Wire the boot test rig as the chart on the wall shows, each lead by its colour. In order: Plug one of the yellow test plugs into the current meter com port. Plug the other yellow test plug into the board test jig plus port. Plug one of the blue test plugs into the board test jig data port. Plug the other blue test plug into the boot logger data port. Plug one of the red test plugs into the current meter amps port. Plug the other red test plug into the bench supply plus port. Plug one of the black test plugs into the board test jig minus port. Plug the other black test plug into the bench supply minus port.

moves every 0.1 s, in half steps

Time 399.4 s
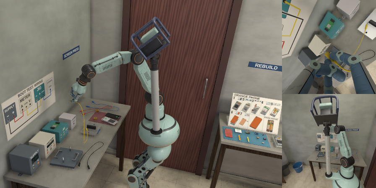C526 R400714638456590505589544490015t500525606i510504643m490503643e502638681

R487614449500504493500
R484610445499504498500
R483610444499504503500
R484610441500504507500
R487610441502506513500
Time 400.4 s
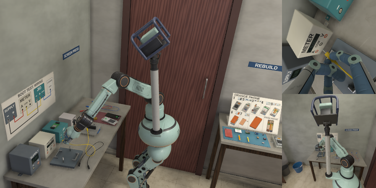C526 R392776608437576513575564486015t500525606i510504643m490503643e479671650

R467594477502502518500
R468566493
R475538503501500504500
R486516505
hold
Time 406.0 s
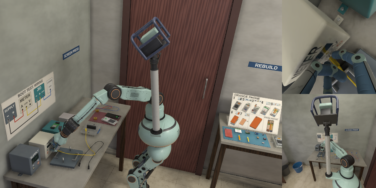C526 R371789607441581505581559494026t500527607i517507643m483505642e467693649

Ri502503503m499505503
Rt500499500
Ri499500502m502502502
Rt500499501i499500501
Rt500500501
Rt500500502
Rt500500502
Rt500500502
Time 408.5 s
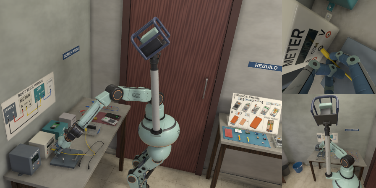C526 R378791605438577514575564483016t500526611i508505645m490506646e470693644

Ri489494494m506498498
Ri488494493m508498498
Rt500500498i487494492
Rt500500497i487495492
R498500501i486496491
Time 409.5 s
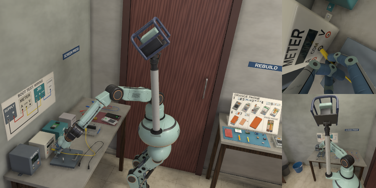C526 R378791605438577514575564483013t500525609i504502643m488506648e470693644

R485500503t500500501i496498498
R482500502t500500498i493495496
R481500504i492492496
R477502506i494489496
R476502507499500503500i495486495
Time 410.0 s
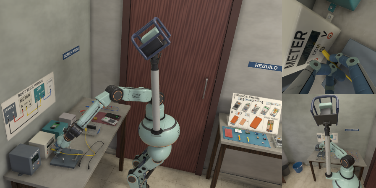C526 R377790605438577514576563483017t500525607i505507644m488510648e469694645

R471502508
R468504507
R465504509
R461504510
R496506501500500500500
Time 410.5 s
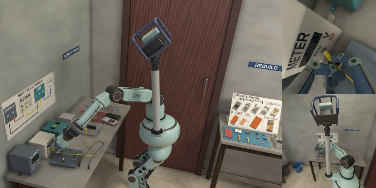C526 R376790605438577513576563483022t500525607i506512644m489514648e469695645

Rt500500503i497486498
Rt500500504i497486497
Rt500500504i497486497
R489502502499500503500
Rt500500498i494489496m508497497
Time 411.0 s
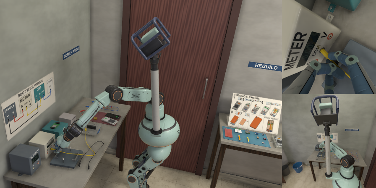C526 R376791605438577514576563483014t500525611i508501645m491506647e469694645

R492500503499500503500i491491494
R504500499
R512502497501500502500
R512500497t500500499i492502497
R506498498i487505495
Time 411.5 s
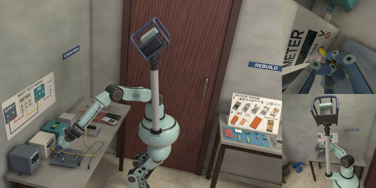C526 R378791605437577514575564483013t500525608i507495643m492505647e470693644

Rt500500501i487505494m508498497
Ri486504493m509497496
Rt500500502i486504493
Ri504507500m494504500
Rt500500498i504506500
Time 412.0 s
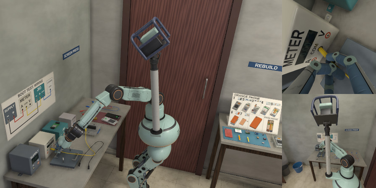C526 R378791605437576514575564483012t500525610i504499642m490506648e470693644

Ri505505500
Ri507502500m494504499
Ri510502502m494505500
Ri511503503m493507501
Rm493509503
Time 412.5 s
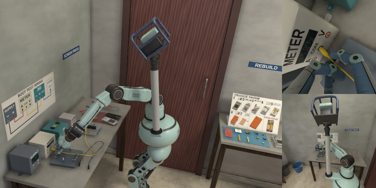C526 R378790605437576514575564483024t500525607i515505644m484508646e470692644

Rt500500501i504501502m496508503
Rm501507502
Rt500500502m506506501
Rt500500502m509505500
Rt500500503m510504500
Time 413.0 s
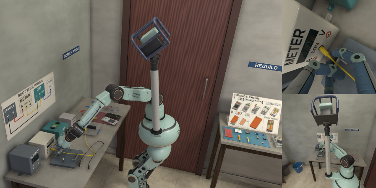C526 R378790605437576514575564483026t500526609i519506645m485509648e470692644

hold
R506496498m503505501
R514482495500502500500m496506502
R529462497500506500500m490506503
R545444506500514500500i500501500m490500501
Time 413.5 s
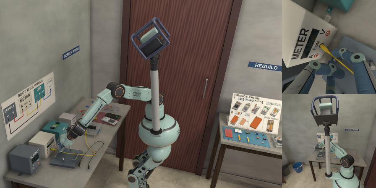C526 R383784604437576516574565480028t500526611i519506645m486514650e473688644

R551442525500522500500i499503501m492498499
R553456553502534499500
R553474580502544499500i499503501m499498498
R552486598501550497500m501499498
R551492606501552497500i500502500
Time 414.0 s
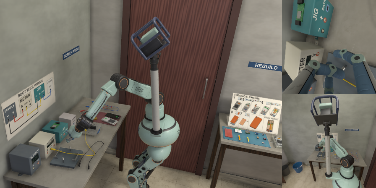C526 R398775624447577537562564455029t500526611i518509647m482511647e478673648

R551494610502554499500i500501500
R551494610502556499500
R550494609502556499500
R547496608502554499500
R546500606502552499500
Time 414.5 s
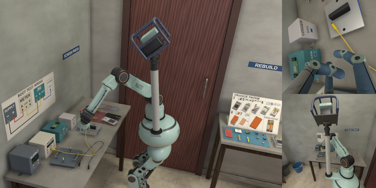C526 R412774654471577558533564431029t500526611i518510647m482510647e478666658

R534516593501544497500
R520542576501532497500
R507552553500520500500
R500542532500510500500
R499526516
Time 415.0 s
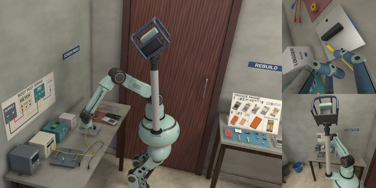C526 R416784670485577562518564425029t500526611i518510647m482510647e472669663

R499512506
hold
hold
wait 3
R501500497
hold
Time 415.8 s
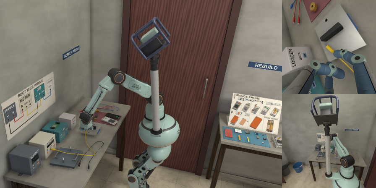C526 R416784670485577562518564425029t500526611i518510647m482510647e472670663

hold
hold
R498504508
R498510518
R494518531
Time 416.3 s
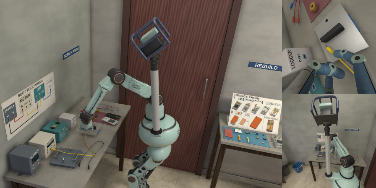C526 R416786673485577562518564425029t500526611i518510647m482510647e471670664

R490524538
R493524529
R496522515
R499514506
hold
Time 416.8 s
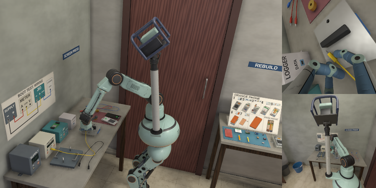C526 R414791678485577562518564425029t500526611i518510647m482510647e468673667

hold
hold
hold
R501504497
R503508498
R502508499
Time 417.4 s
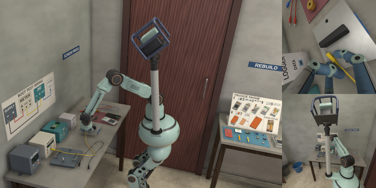C526 R415792678485577562518564425029t500526611i518510647m482510647e468674666

R500508500
R500510500
R500510500
R500498500i500502501
Ri500504502m499504502
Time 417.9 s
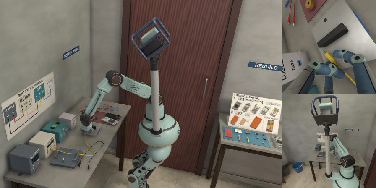C526 R415793678485577562518564425029t500526611i518510647m482510646e467675666

Ri500504501m499504501
Ri500502500m499501500
R500502500
hold
Ri501501500
R500504500i502501500
R500506500
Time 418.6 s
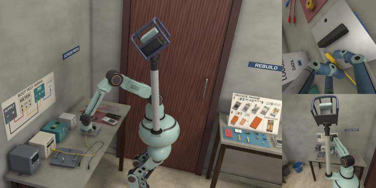C526 R415793678485577562518564425029t500526611i518510646m482510646e467675666

hold
R500504500
hold
hold
Ri493498501m507498501
Ri490496498m511495496
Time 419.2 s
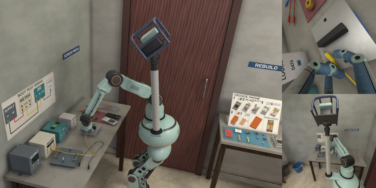C526 R415794678485577562518564425027t500526611i518509646m483508646e467675666

Rm510496496
hold
Ri495499498m505499499
hold
Ri495499498m506499499
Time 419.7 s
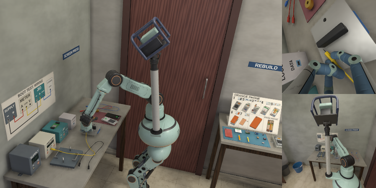C526 R415794678485577562518564425018t500526611i512506645m489505645e467675666

Rt500500499
Rt500500498
hold
hold
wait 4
Rt500500498i487494492m513494492
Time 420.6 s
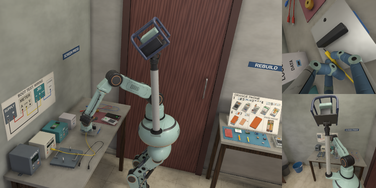C526 R415794678485577562518564425018t500526609i512506645m490505645e467675666

R501500502
Rt500500499i487495493m512495493
Rt500500501i488498495m511499495
Rt500500502
Rm511500495
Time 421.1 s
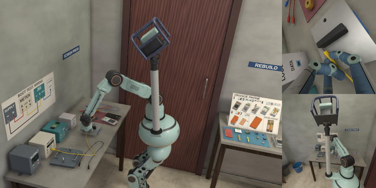C526 R415794678485577562518564425016t500526608i512503644m491501643e467675666

hold
hold
hold
R499486498500498500500
R498470497500492500500
R494450485500478500500
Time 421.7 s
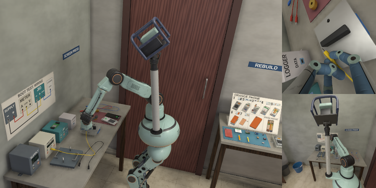C526 R414789677482577561522564426016t500526610i512503644m491501644e469672666

R489438469500462500500
R480446453501450502500
R475462442501442502500
R473480436500438500500
R470496435500434500500
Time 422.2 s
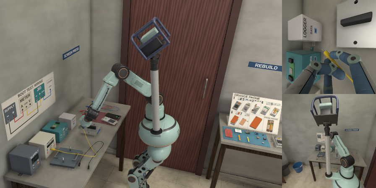C526 R407779662453576545555564447016t500526610i512503644m491501644e478661666

R470516438500434500500
R467530441500436500500
R462544451500442500500
R457552466498452501500
R463542484498470501500
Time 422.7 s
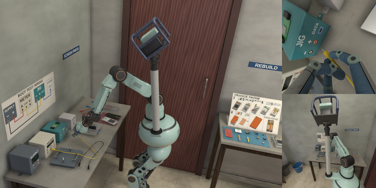C526 R397789648437576516574564482016t500526610i512503644m491501644e474666665

R473528499498486501500
R485514503
hold
hold
hold
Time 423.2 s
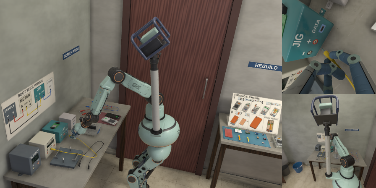C526 R394791648437576513575565485016t500526610i512503644m491501644e471669666

R485498506499498498500
R472496509499498496500
R472498509499498496500
R479498505
R483498504499500498500
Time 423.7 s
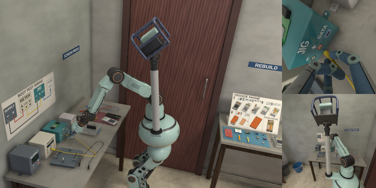C526 R388791650439578512577563485016t500526610i512503644m491501644e470670668

R488500503
R488500503
R488500503
R491500501
hold
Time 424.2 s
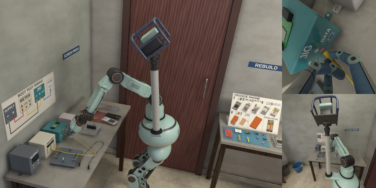C526 R386791650439578511577562485016t500526610i512503645m491502644e469671669

hold
Rt500499497i490497497m511497494
Ri486496493m514496492
Rt500500499i486496492
Rm513497493
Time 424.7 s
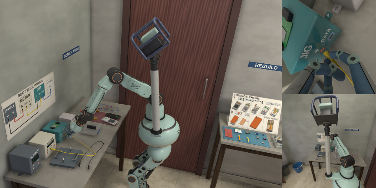C526 R386791650439578511577562485015t500525607i511503645m491501643e469671669

hold
Rt500500501m513498493
Rt500500502
hold
hold
hold
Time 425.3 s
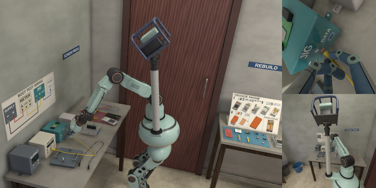C526 R386791650439578511577562485014t500525610i511502644m491501643e469671669

R492498503501502494500
R488496503499504491500
R487498502497504492500
R487500502
R485500503
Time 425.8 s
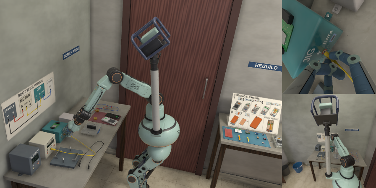C526 R384790651443582512580558483015t500526610i511503644m491503644e468672670

R483500504
R483502504
R483502504
Rt500500497
hold
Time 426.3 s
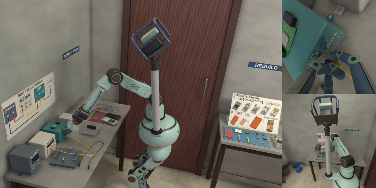C526 R382790651444582512580558483015t500525609i511504644m491503644e467673670

R498502501
R504502499
R506502498
Ri488498494m513498493
Rt500500501
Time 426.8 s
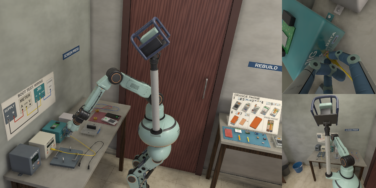C526 R383790651443581512580558483014t500526607i511501643m491501643e467672670

hold
Rt500500502i506503499m495503499
Rm494503499
Rt500500498i506504499
Ri506504499m494504499
Ri506506502m493506502
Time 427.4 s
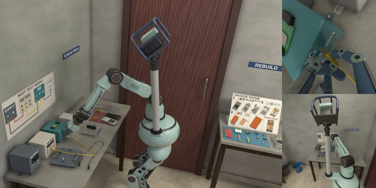C526 R383790651443581512580558483023t500526607i516505642m485504642e467672670

Ri503505504m495506504
Ri499503503m499504504
Rt500500501i498501502m500502502
Ri499501501m501501501
Rt500500502
Rt500500502i500501501
Rt500500503
Rt500500503
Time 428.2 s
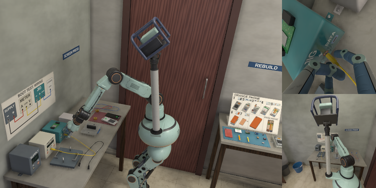C526 R383790651443581512580558483030t500526609i519511646m481511646e467672670

R501500502501500502500
R510500500502500503500
R519502496503500508500
R521502495502502511500
R521502495501502509500
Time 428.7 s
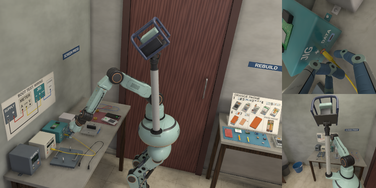C526 R386790651439578514576562483030t500526611i518511646m481511646e469671668

R512500497502500506500
R504500499
hold
hold
Ri494496501m506497501
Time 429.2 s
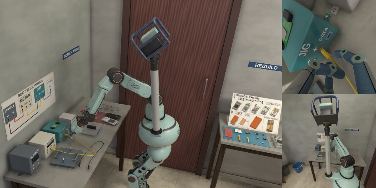C526 R388791650437576514575565484030t500526611i518511646m482510646e469671668

Ri492495499m508496499
Ri491495498m508495498
Ri489494496m510494496
Ri490494496m509494497
Ri490494496m509495497
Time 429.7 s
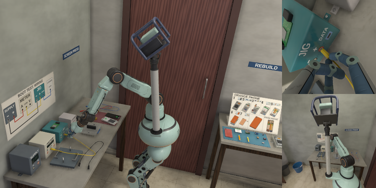C526 R388791650437576514575565484014t500526611i508504645m491504645e469671667

Ri489494494m510496496
Ri488495493m511496495
Rt500500498i486496492
Rt500499498i486497492
Rt500499498i485498492
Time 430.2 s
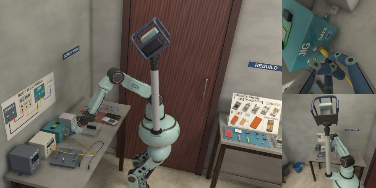C526 R388791650437576514575564484012t500525609i507503645m491503645e469671667

Rt500500498
R496500501
R491500501
R487500502
R483500504498500501500t500500501i493495495
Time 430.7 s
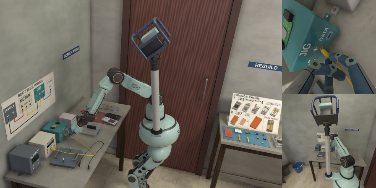C526 R387790650437577514575564484013t500526608i506505645m491504646e469671668

R481502504t500500502i489491492
R479502505i490489492
R476502507t500500498i491488492
R471502508i492486492
R470504509
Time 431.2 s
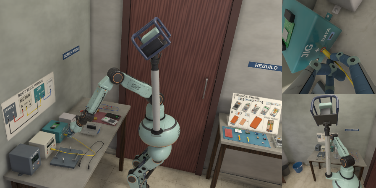C526 R386790650438577514575564484014t500526607i509505645m493506645e469671668

R467504508
R467504508
R464506510
R462508512
R496506501500500500500
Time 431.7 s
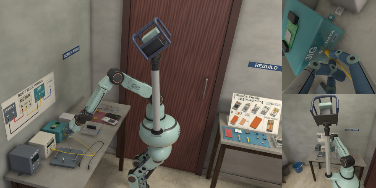C526 R384789650438577513575564484018t500526607i512498644m495512644e468672669

Rt500500503
Rt500500502i494495495
Rt500500499
R493504507i500498499
hold
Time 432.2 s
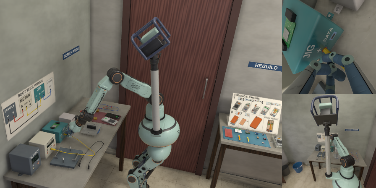C526 R385790650438577513576563484013t500525607i501490637m497507643e468672668

R499504506499502503500
R512504504
R516504501t500500501
Rt500500502
R504502502
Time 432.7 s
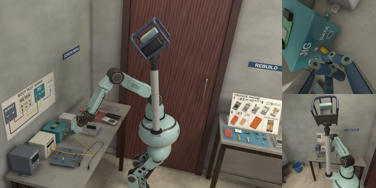C526 R387790650437577513575564483011t500526608i501489636m497501643e469671668

Rt500500502
hold
Rt500500498i506515508m494504500
Ri505515507
R501500502i506514506
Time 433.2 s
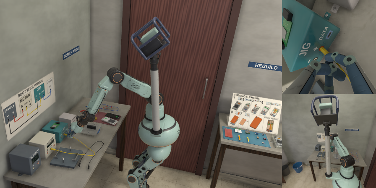C526 R387790650437577513575564483010t500526607i503496640m493504643e469671668

Ri506511504m492504501
Ri506514505m491505503
Rt500500501i507517506
Ri507517506
Rt500500502i507517506
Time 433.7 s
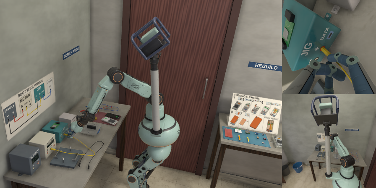C526 R387790650437576513574564483018t500526607i505502641m483510646e469670668

Rt500500502i507517506
Ri508516506
Rt500500498i508516506
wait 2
R510492500500500500500i509515506
R520474501500502500500i509514506
